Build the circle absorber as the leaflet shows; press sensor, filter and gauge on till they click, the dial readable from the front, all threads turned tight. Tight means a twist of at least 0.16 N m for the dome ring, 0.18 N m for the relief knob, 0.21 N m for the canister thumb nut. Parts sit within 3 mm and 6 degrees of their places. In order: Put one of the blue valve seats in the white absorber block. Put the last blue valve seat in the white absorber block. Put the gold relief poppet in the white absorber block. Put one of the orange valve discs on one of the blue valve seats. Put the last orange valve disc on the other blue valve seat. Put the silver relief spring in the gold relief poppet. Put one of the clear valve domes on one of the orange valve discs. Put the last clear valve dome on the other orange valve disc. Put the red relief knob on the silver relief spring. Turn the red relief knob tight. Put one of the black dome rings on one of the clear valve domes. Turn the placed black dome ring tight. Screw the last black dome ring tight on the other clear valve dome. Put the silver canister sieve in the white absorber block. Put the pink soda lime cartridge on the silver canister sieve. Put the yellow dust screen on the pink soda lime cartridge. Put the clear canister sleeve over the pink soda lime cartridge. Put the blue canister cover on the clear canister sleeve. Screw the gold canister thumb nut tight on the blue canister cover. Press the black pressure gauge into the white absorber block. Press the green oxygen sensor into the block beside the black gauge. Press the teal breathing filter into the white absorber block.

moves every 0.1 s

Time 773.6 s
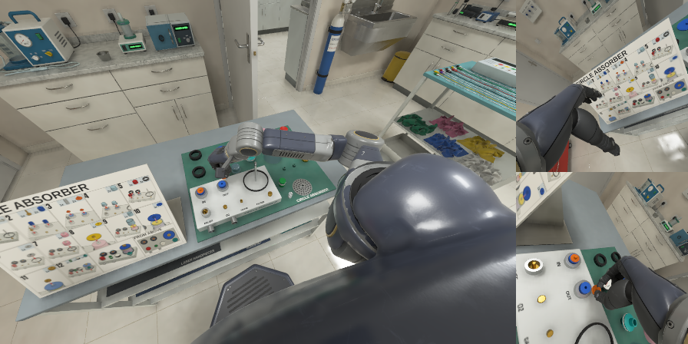C555 R465630337501600501411500546000t515536624i517556625m507545563r490543555l478542550e567589328 L381582245500600500550500413096t515512623i521394624m504394625r487393622l472396602e388594178 E470554

R491508488500491501500
R497509495
R500507498
R501504499
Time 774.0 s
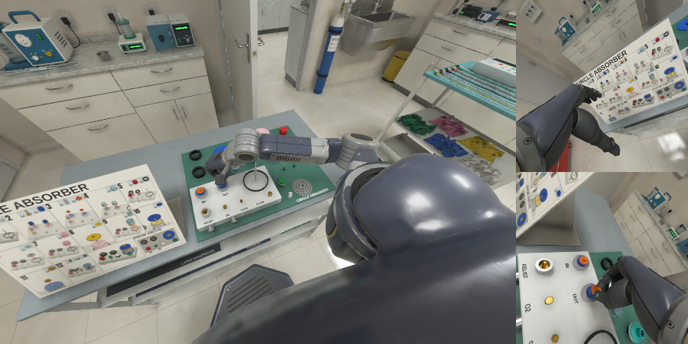C555 R463633335500600501409500541000t516536624i517556625m507545563r490543555l478542550e566591328 L381582245500600500550500413096t515512623i521394624m504394625r487393622l472396602e388594178 E470554

R501501500500500500500
hold
R501499500
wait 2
R501500500501500502500
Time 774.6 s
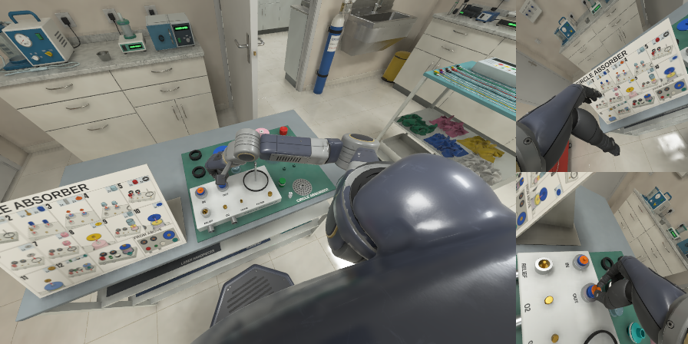C555 R463634335500600501409500541000t516536624i517556625m507545563r490543555l478542550e566591328 L381582245500600500550500413096t515512623i521394624m504394625r487393622l472396602e388594178 E470554

R502501500503500504500
R502502499504500504500
R501502499503500503500
R501502499
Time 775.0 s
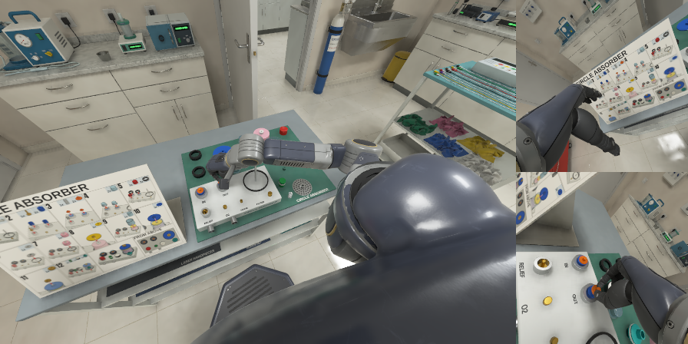C555 R463634335495600505409494541000t516536624i517556625m507545563r490543555l478542550e568594325 L381582245500600500550500413096t515512623i521394624m504394625r487393622l472396602e388594178 E470554

R501502500
R501502500
R501502499
R501501499
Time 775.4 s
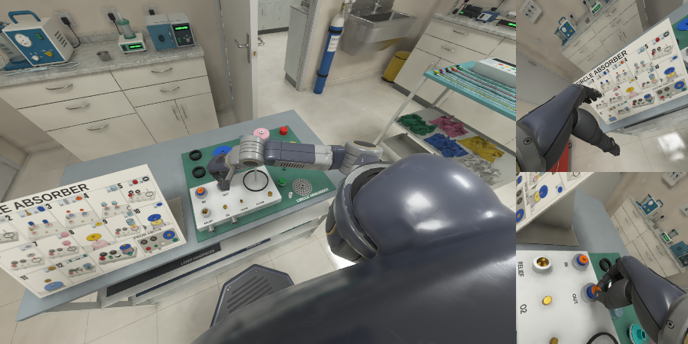C555 R464636335495600505409493541000t516536624i517556625m507545563r490543555l478542550e568594324 L381582245500600500550500413096t515512623i521394624m504394625r487393622l472396602e388594178 E470554

hold
hold
R501502499
R501503499
R501502500e501498501
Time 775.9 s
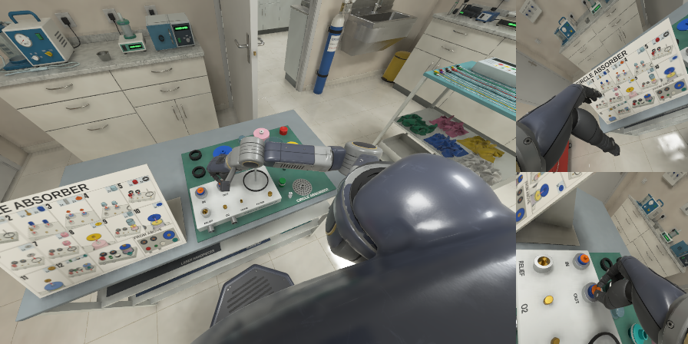C555 R464636335495600505409493541000t516536624i517556625m507545563r490543555l478542550e569595324 L381582245500600500550500413096t515512623i521394624m504394625r487393622l472396602e388594178 E470554

hold
hold
hold
R501500499t502506498i501495498
Rt501500500i500499500
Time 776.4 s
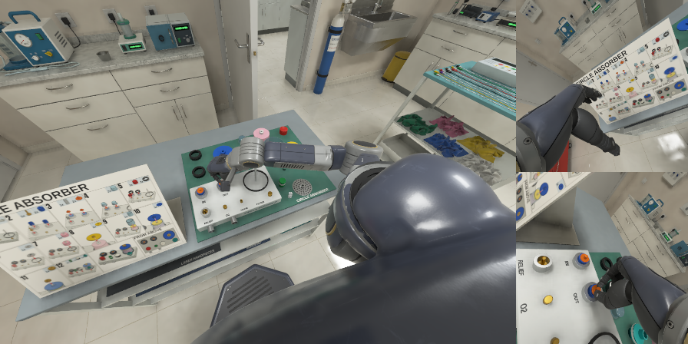C555 R464637335495600505409493541000t516536624i517556625m507545563r490543555l478542550e569594324 L381582245500600500550500413096t515512623i521394624m504394625r487393622l472396602e388594178 E470554

Rt500498500i500501500
Rt500497500i500502500
R500496499t500496500i500504500
R500493499t500496500i499505500m500500502r500499502l500499501
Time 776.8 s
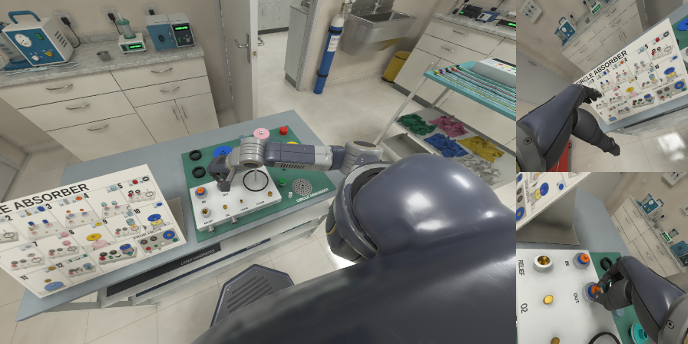C555 R464637335495600505409493541003t516534624i517558625m507545563r490543555l478542550e569594325 L381582245500600500550500413096t515512623i521394624m504394625r487393622l472396602e388594178 E470554

R501491500i499504500m500497504r500496504l501498505
R501492500t499499500i499503500m500499507r500499505l500498504
R501495499m500500504r500499503l501498505
Rm500500503r500501504l500499504
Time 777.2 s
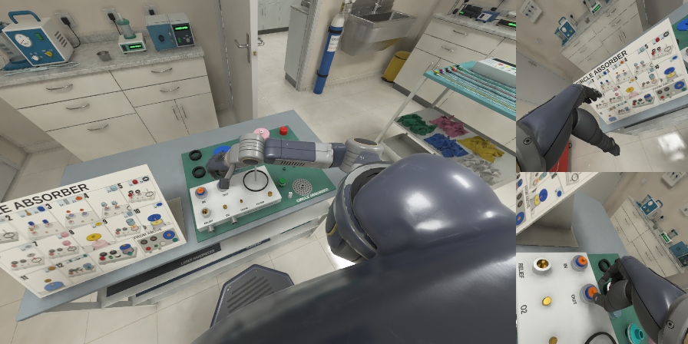C555 R463633335495600505409493541008t515530624i516563625m507543568r490541560l478540555e568593326 L381582245500600500550500413096t515512623i521394624m504394625r487393622l472396602e388594178 E470554

Rm500500502r500500504l501499504
R501499500l500500502
Rm499501504
Rt500495501i500506501m499500508r500499501
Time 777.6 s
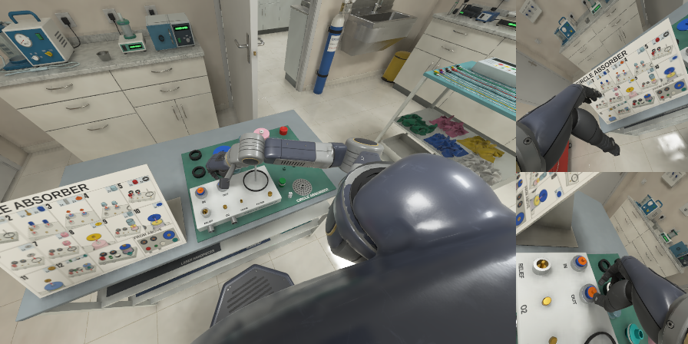C555 R464633335495600505409493541008t515530624i516563626m506543571r490541564l478539559e568593326 L381582245500600500550500413096t515512623i521394624m504394625r487393622l472396602e388594178 E470554

Rt500483502i501520502m499505525
Rt500468501i504531501m498528545r500499501l501500501
Rt500465498i508533498m499552544r500500501
Rt500474496i506522496m499555525
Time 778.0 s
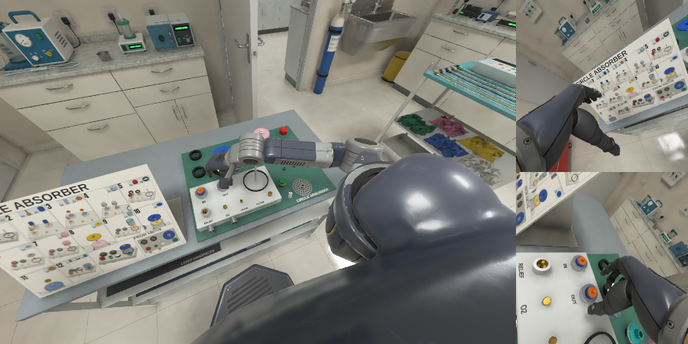C555 R464633335495600505409493541067t515501626i520595627m504569619r490540565l479539559e568593326 L381582245500600500550500413096t515512623i521394624m504394625r487393622l472396602e388594178 E470554

Ri504510497m503536506
Rm502516500
hold
hold
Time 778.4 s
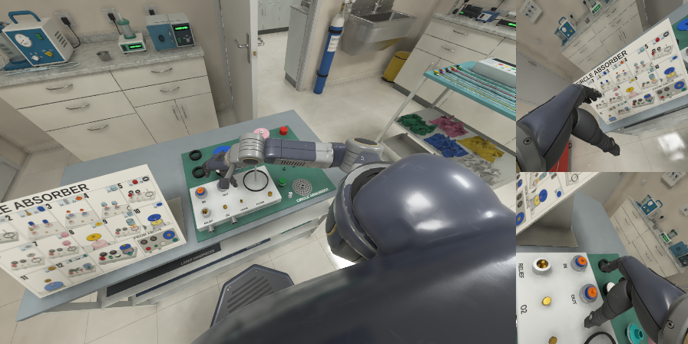C555 R464633335495600505409493541096t515488623i523601626m506606626r490540566l479539560e568593326 L381582245500600500550500413096t515512623i521394624m504394625r487393622l472396602e388594178 E470554

hold
R503498499500498500500t500506502i501500500m500497500
R506497499500496500500t500516502i500492500m500489500
R510495499500493500500t500516501i500492499m500489499
R515492498500490500500i500493499m500489500
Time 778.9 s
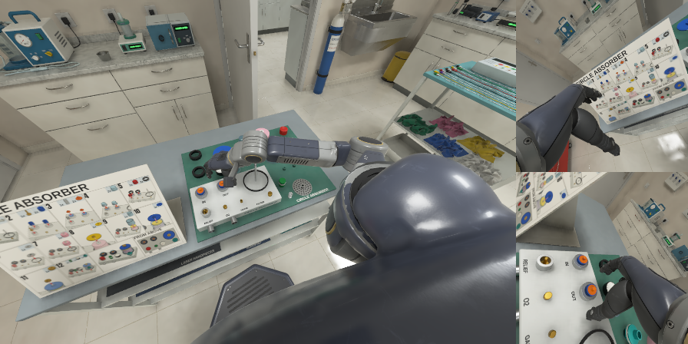C555 R466632335495600505407494535079t515501625i523593626m506597625r490540566l479539560e571591325 L381582245500600500550500413096t515512623i521394624m504394625r487393622l472396602e388594178 E470554

R520489498500486500500t500509499i500492499m500488500
R525488498499483499500t500513500i500488500m500488500
R529485498499480499500t500514500i500488500m500488500
R532484497499478499500t500511500i500488500m500488500
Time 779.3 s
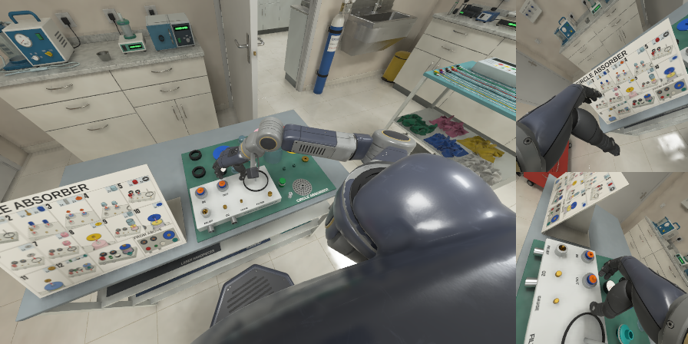C555 R476627334495600503401495511052t515515624i523581625m506583625r490540566l479539560e581582322 L381582245500600500550500413096t515512623i521394624m504394625r487393622l472396602e388594178 E470554

R533485497499476499500t500509500i500488500m500488500e520487488
R533487497500475499500t500499500i500499500m500499500
R534491497500475499500t501504499i500498499m500498499r500500499l500500499
R534495496499475499500t500503500i500496500m500495500r500500501l500501500
